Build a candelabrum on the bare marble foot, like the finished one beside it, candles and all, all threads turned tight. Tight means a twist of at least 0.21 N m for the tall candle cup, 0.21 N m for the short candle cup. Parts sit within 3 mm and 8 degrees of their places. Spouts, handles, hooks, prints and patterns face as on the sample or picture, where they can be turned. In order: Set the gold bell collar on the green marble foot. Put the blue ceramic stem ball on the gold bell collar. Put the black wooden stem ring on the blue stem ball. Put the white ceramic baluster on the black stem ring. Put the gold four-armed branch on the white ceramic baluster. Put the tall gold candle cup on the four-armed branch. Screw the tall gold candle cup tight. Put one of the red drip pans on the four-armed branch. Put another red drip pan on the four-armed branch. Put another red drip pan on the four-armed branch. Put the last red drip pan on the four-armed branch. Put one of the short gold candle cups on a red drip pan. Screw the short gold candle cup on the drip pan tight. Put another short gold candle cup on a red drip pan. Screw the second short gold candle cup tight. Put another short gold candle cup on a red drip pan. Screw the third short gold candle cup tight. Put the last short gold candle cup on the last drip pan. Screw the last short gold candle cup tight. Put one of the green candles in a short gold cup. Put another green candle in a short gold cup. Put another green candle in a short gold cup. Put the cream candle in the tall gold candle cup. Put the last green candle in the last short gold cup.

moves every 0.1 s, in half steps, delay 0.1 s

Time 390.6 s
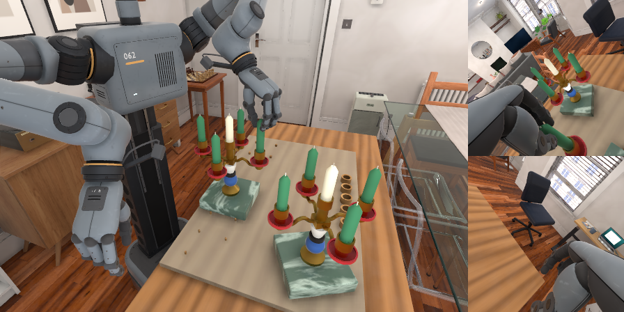C531 R444593322500600500501500400028t516516623i526576625m506543575r487540567e358518354 L511566398504600497425505566012t517469623i525441625m506441625r486457556e513480493

hold
hold
L500506500
L500516500t504473490i499516494m500513494r500500501
L501522502t505464484i498520491m500517491
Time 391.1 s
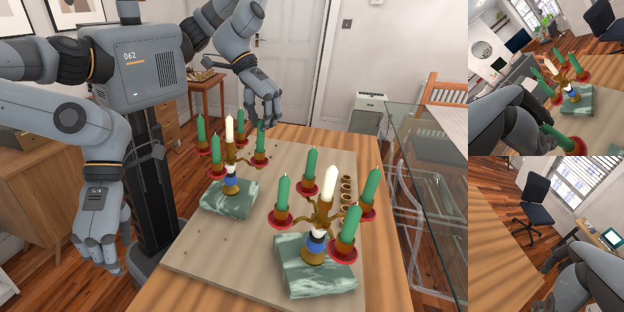C531 R444593322500600500501500400028t516516623i526576625m506543575r487540567e358518354 L511566398504600497425505566012t517469623i525441625m506441625r486457556e513480493

L503524501t505464483
L503520501t505463483i498521491m500517491
Lr500500499
hold
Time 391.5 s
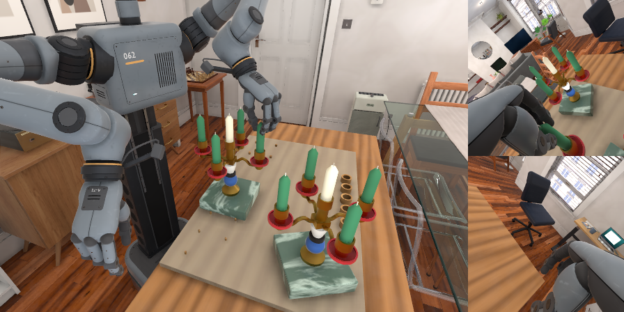C531 R444593322500600500501500400028t516516623i526576625m506543575r487540567e358518354 L511568398504600497425505566011t516468623i525441625m506441624r486457557e514481492

hold
L503518501
L503524501
hold
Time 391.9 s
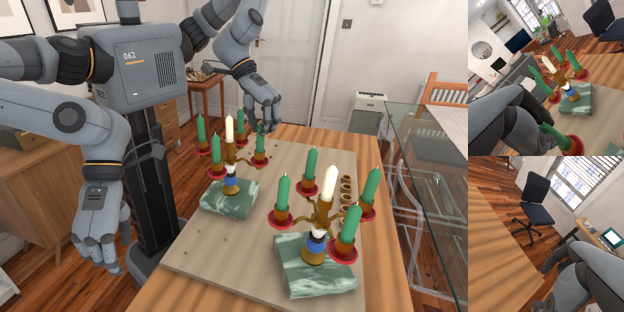C531 R444593322500600500501500400028t516516623i526576625m506543575r487540567e358518354 L511569397504600497425505566011t516468623i525441625m506441624r486457556e514481492

hold
hold
L503514501
L503516501
hold
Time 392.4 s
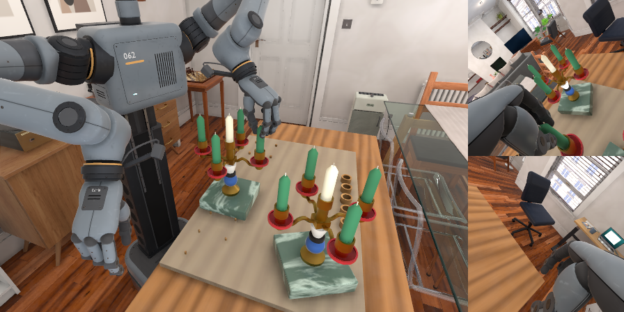C531 R444593322500600500501500400028t516516623i526576625m506543575r487540567e358518354 L511570397504600497425506566011t516468623i525442625m506441624r486457556e514481491

hold
L503508501t505472489i499516494m500514494
L501502502t501490497i500506498m500505498
L501500502t500501500i500499500m500499500
L500502500499500498500t500501500i500499500
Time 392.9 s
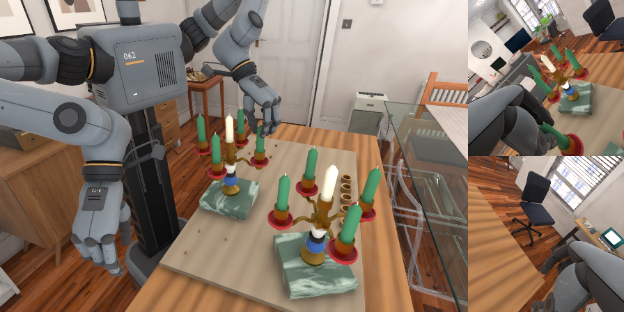C531 R444593322500600500501500400028t516516623i526576625m506543575r487540567e358518354 L511570398504600497425505566012t516470623i525441625m506441625r486457556e514481491

Lt500501500i500498500m500498500
Lt500501500i500498500m500498500
Lt500505500i501493500m500494500r500501502
L504498503t500511500i501486499m500487499r500501505
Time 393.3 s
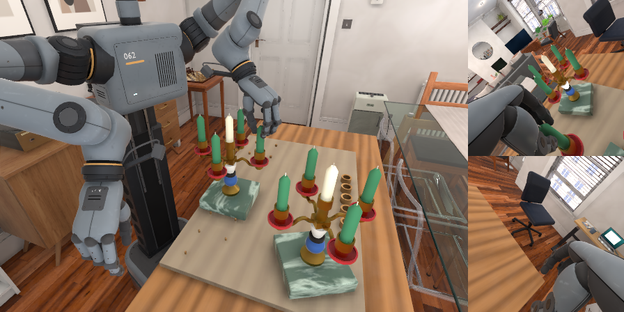C531 R444593322500600500501500400028t516516623i526576625m506543575r487540567e358518354 L511570398505600496425506566017t516472623i525438625m506438625r486457556e514481491

L516486519t500512500i501486499m500486499r500503507
L531476538500498500500t500507500i501491500m500491500r500502507
L544480560501490502500r500501505
L554492576501480502500r500500503
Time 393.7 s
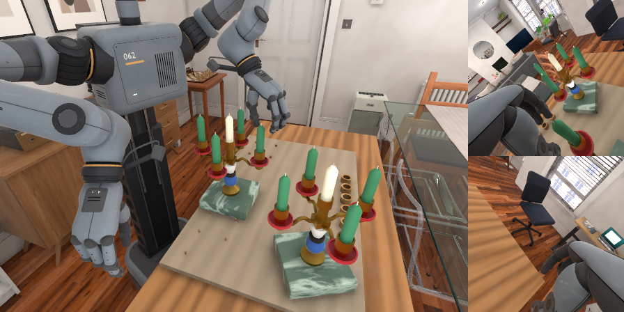C531 R444593322500600500501500400028t516516623i526576625m506543575r487540567e358518354 L516567403505600497424506565042t516483623i526424625m506424624r487460564e515481497

L559506584501472502500r500500502
L561514588502466504500t501499500e499512568
L562518590502464504500e497516564
L560518591503464501500e498520566
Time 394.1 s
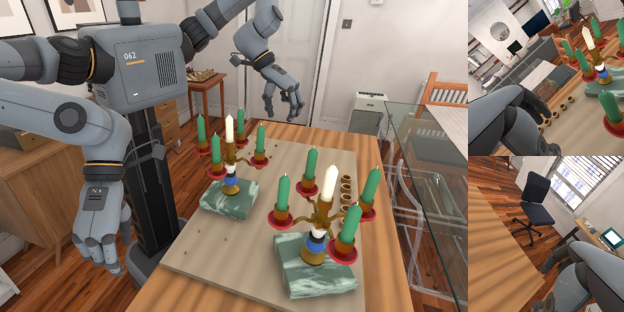C531 R444593322500600500501500400028t516516623i526576625m506543575r487540567e358518354 L529568422503600498411504546042t517482623i526424625m506424625r487460566e516484514

L561518593503464501500e500534570
L561518593502464504500e498544571
L560518591502464504500e493542566
L557516585501466502500e491542561
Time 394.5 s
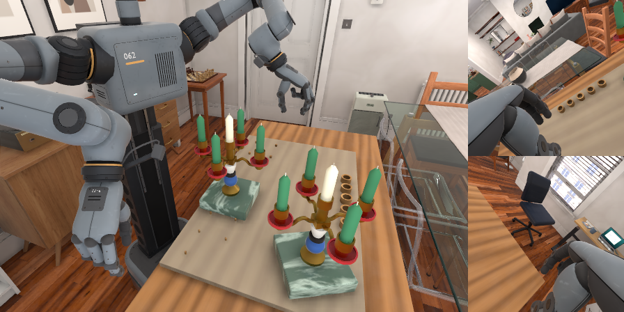C531 R444593322500600500501500400028t516516623i526576625m506543575r487540567e358518354 L542572442501600500402501520042t517482623i526424625m506424625r487460566e515491529

L546514568501472502500
L531510547501482502500
L516504523502490499500
hold
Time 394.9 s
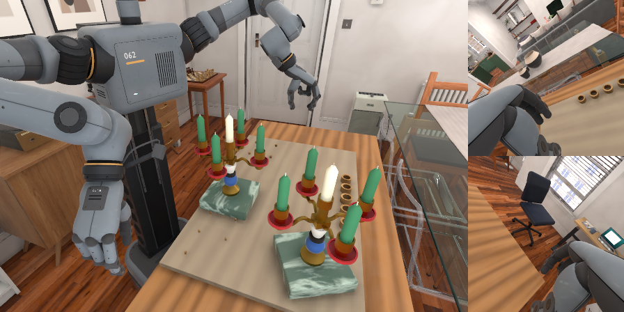C531 R444593322500600500501500400028t516516623i526576625m506543575r487540567e358518354 L550575456500600500400500503042t517482623i526424625m506424625r487460566e513498540

hold
hold
hold
hold
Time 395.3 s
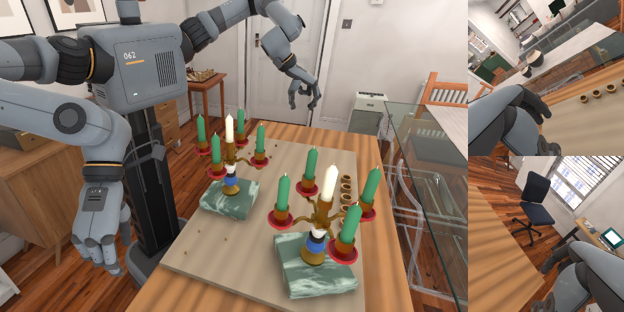C531 R444593322500600500501500400028t516516623i526576625m506543575r487540567e358518354 L551575456500600501400500502042t517482623i526424625m506424625r487460566e513498540

hold
hold
hold
hold
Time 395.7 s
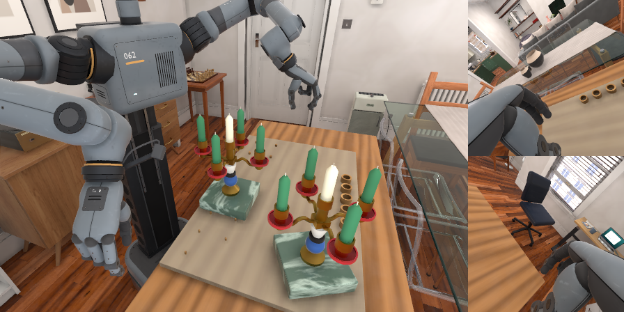C531 R444593322500600500501500400028t516516623i526576625m506543575r487540567e358518354 L551575456500600501400500502042t517482623i526424625m506424625r487460566e513498540

hold
hold
hold
hold
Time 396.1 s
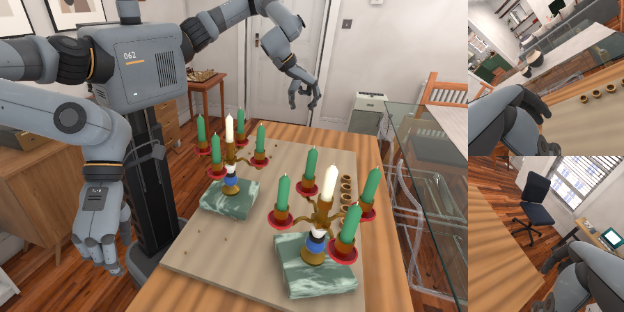C531 R444593322500600500501500400028t516516623i526576625m506543575r487540567e358518354 L551575456500600501400500502042t517482623i526424625m506424625r487460566e513498540

done
